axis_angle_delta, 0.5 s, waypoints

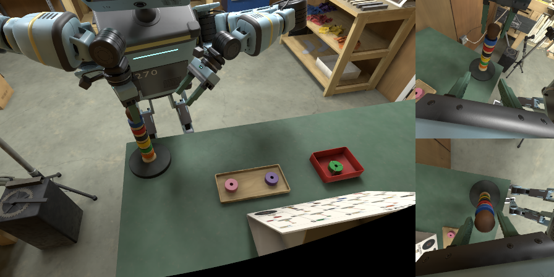R 421 -136 248, 0 0 -100, -98 -20 0, 54. L 394 36 241, 14 -78 -61, -99 -17 -1, 62. Camera 992 -92 709, -63 21 -75, 36 93 -3

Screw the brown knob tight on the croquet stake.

right position: 0.0 0.0 0.0; rotation: 0.00 0.00 1.00 47.7; gripper: 8.8
left position: 0.0 0.0 0.0; rotation: 0.58 -0.10 0.81 0.1
